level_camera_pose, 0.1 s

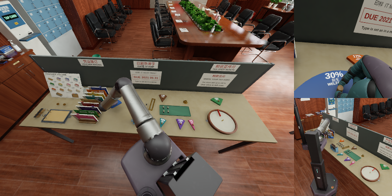R -362 831 609, -29 91 31, 52 -12 84, 2, tips 15 35 124, 16 57 126, 6 45 63, -10 43 56, -22 42 51. Base. Head -38 51. Camera 1756, 0 78 63, 100 0 0
R409708402471591531552488584002t500500500i500500500m500500500r500500500l500500500 B500500500 E500500

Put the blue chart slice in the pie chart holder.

R409708402471591531552488584000t502513496i502488496l501499500 B497496494
